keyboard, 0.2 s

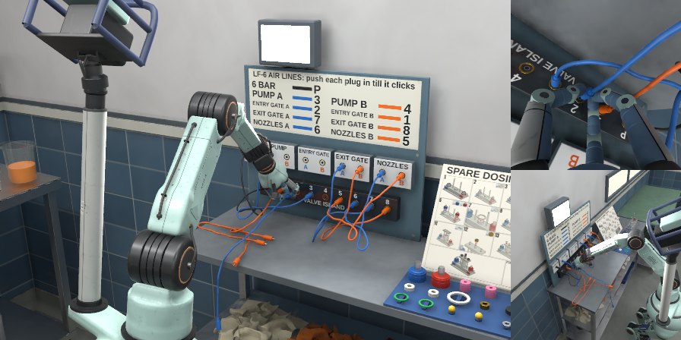R 74 714 1842, 39 80 47, -84 9 54, 7, tips 0 -25 145, 2 -1 143, -7 -1 147. Base. Camera 1677, -1 32 95, 100 3 0

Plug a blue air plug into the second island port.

> z17
